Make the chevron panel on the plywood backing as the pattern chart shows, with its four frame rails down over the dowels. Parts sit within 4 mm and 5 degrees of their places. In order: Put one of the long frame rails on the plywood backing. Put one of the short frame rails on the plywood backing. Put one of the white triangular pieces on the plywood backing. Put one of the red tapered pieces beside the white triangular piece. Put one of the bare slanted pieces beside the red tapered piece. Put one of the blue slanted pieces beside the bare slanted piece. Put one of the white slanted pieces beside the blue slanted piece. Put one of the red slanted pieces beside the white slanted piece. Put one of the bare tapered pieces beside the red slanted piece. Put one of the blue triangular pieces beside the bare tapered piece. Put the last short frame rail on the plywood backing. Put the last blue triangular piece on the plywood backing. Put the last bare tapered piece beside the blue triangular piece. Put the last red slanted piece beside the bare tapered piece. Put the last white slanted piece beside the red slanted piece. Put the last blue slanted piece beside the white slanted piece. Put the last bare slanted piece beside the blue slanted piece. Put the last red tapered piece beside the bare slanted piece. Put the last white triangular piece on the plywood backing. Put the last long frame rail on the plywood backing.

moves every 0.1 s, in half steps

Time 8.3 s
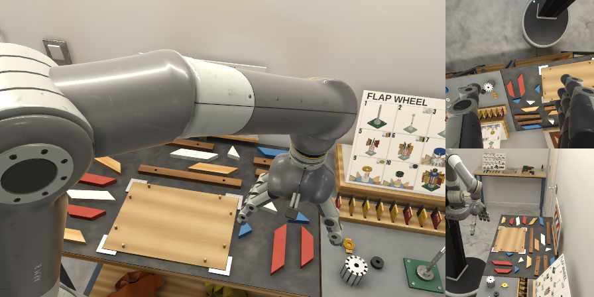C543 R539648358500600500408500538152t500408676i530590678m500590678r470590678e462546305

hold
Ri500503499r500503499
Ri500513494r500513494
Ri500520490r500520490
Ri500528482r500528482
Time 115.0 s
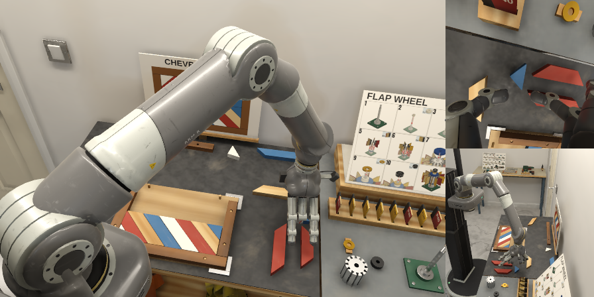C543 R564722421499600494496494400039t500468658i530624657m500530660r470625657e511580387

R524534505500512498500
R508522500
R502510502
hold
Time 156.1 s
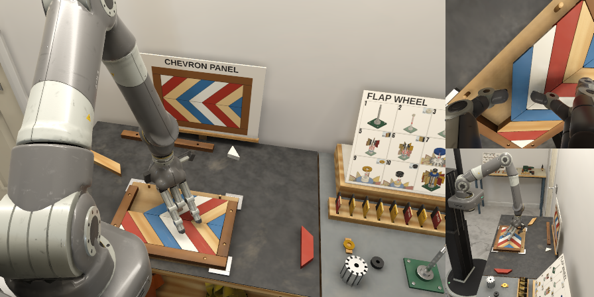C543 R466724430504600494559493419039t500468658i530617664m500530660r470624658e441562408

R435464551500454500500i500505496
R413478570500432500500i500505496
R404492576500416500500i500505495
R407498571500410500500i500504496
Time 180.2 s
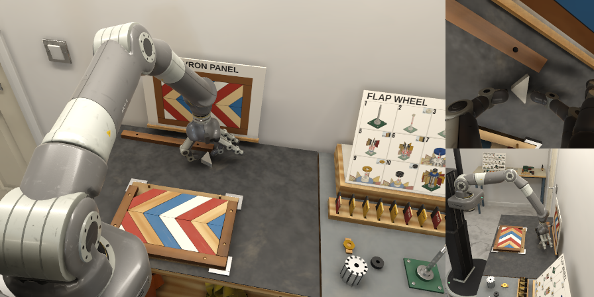C543 R492728483506600502596494526039t500468658i530625657m500530661r470624657e455591418

R500510502500510500500
R500514500
R500512500500502500500
R500506500
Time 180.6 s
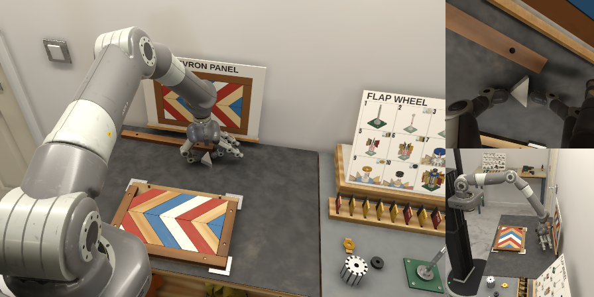C543 R492731484506600502597494522039t500468658i530625657m500530661r470624657e454594419

R500502500
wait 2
Rt500505500m500495500
Rt500506500
Rm500494500
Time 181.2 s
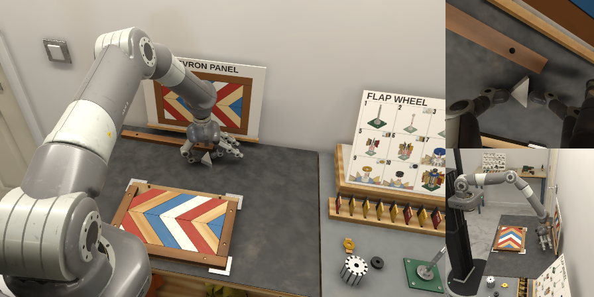C543 R492731484506600502597494522033t500471658i530625657m500526660r470624657e454594419

Rt500504500m500494500
Rm500494500
Rt500498500m500499500
Rt500499499i500497502m500497498r500499501
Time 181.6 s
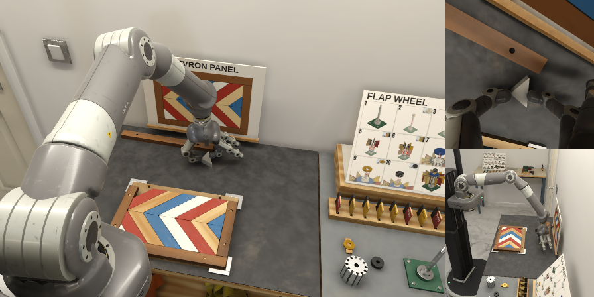C543 R492731484506600502597494522027t500473658i530624657m500523661r470624657e454594419

Ri500493506r500496503
Rt500502499i500493506m500496498r500495505
Ri500494505r500495504
Ri500493506m500497499r500493505
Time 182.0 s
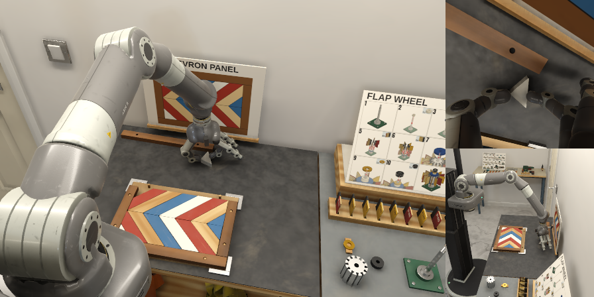C543 R492731484506600502597494522027t500472658i530617663m500522660r470619662e455594419

Ri500494504r500494505
Ri500496503r500494505
R500496500i500500499r500495503
R500472500i500499501r500499500
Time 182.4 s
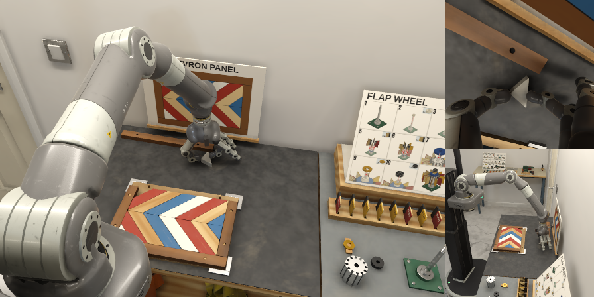C543 R492730483506600502597494522027t500472658i530613666m500522660r470611668e454594419

R495446497500502500500
R468434476500516498500r500499500
R439440452500534498500
R415462436500552500500i500501499
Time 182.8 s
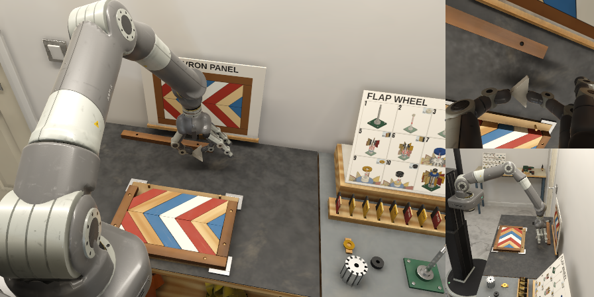C543 R485718478507600502599493509027t500472658i530611668m500522660r470611667e446579416

R405486428498564500500
R402498425496572499500
R400502423498578498500i500499500
R400502423498576498500
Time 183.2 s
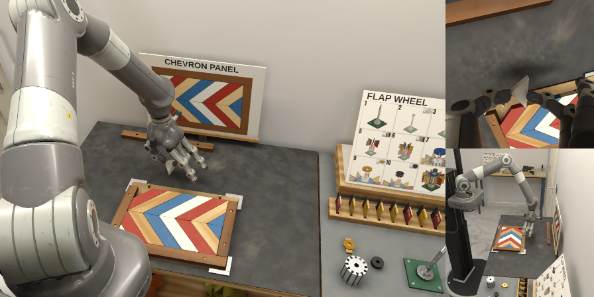C543 R461716460507600497586493449027t500472658i530611667m500522660r470610667e425570411

R404504426498570500500
R417508436498556500500
R431514447498542498500
R456520467498524500500
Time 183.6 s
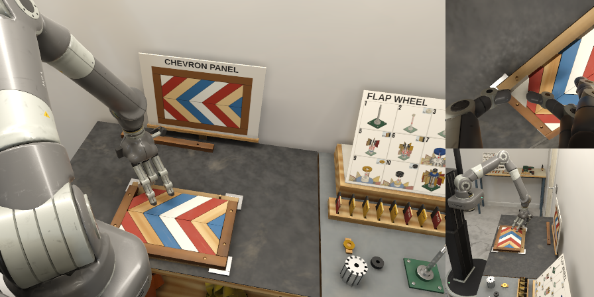C543 R443718447505600494559492420027t500472658i530611667m500522660r470610667e408568404

R478522482498510500500
R494518493
R498510498
R500504500
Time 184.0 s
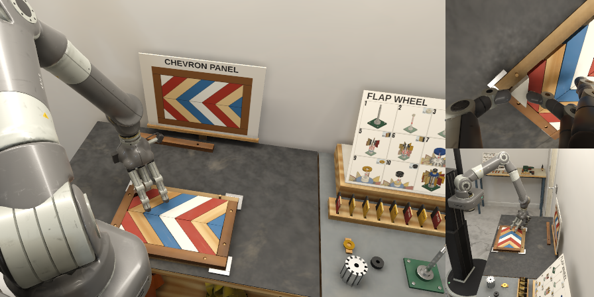C543 R442722445505600494557492418027t500472658i530611667m500522660r470610667e406571404

hold
hold
R500500500
R500502500
R500510498500500502500
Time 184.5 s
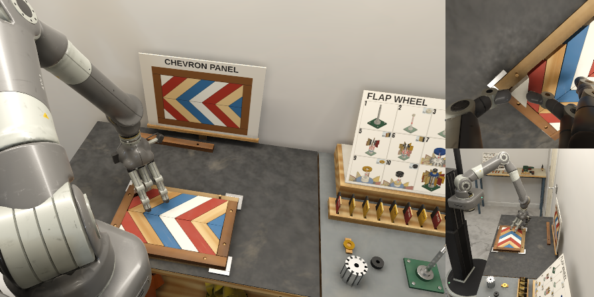C543 R442722445505600494557492419027t500472658i530611667m500522660r470610667e406571405

R502518498
R502520498
R502516498
R500510498
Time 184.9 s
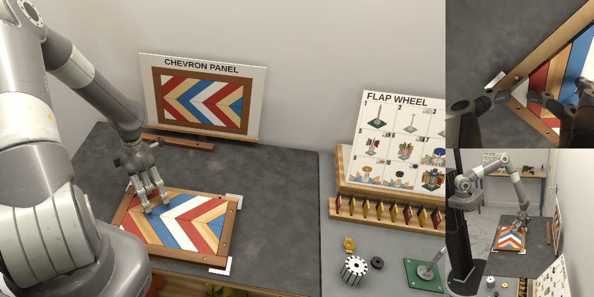C543 R442726445504600494557492418027t500472658i530611667m500522660r470610667e408574406

R497508495
R496506493
R496502493
hold
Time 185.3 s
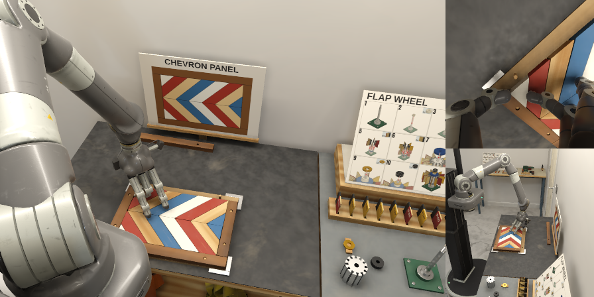C543 R441727444504600494557492418027t500472658i530611667m500522660r470610667e408574406

hold
hold
Rt500501500m500498500
Rt500499500m500499500
Rt500498500m500502500
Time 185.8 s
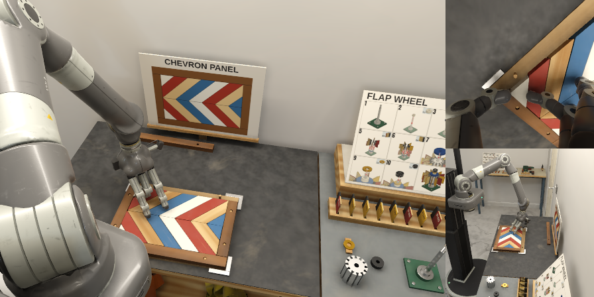C543 R441727443504600494557492418027t500472658i530611667m500522661r470610667e408574406

Rt500497500m500503500
Rt500497500i500502499m500506500r500502499
Rt500499500i500508495r500508495
Ri500510493r500510493
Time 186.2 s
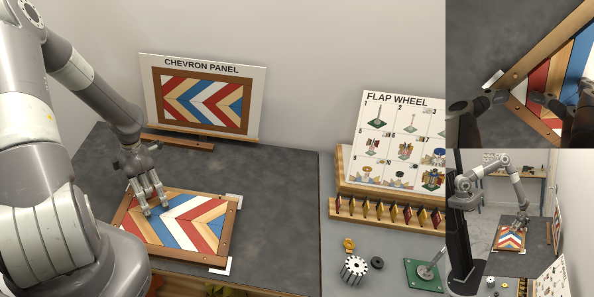C543 R441727443504600494557492418034t500470658i530616664m500527661r470615665e408574406

Ri500509493r500510492
R501488504500494500500i500506495r500507494
R503466512502484502500i500504496r500505496
R506458527503462503500
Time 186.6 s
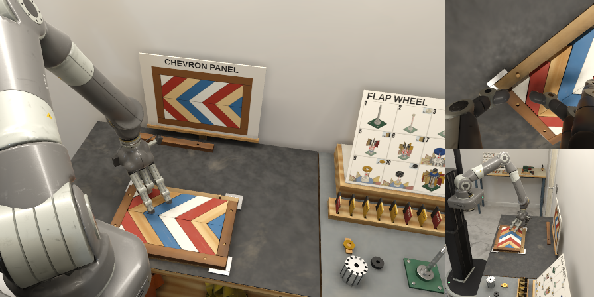C543 R441722446504600495565494425035t500470658i530623659m500528661r470624657e408571405

R511468543503434505500i500501499
R513482550504416507500i500505496
R513490550504408507500i500505496
R512494547504408509500
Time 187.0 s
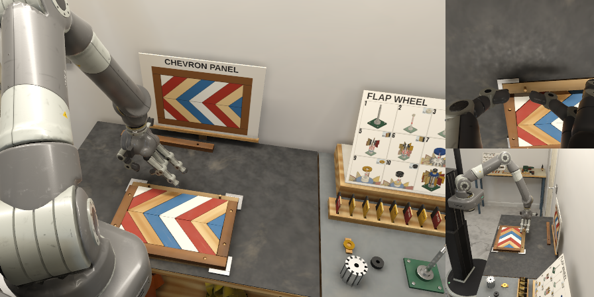C543 R444719457501600499598499481035t500470658i530625657m500528661r470624657e421566407

R510498545500408510500
R512500545498408511500
R512500545498410511500
R510500545496410509500
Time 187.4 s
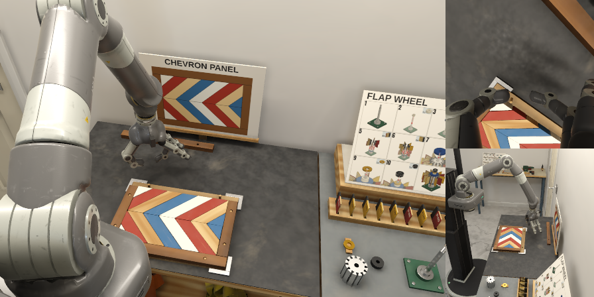C543 R446718467494600496586507550035t500470658i530623658m500528661r470624657e436569411

R510500547495408507500
R511504549495412507500
R511504549493418506500
R509506543495432503500
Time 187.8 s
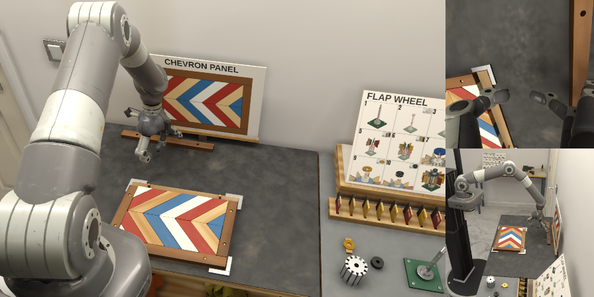C543 R448719476495599488542513590035t500470658i530623658m500528661r470624657e445579416

R507510533496454501500
R504514520498474500500
R502512508
R500508502
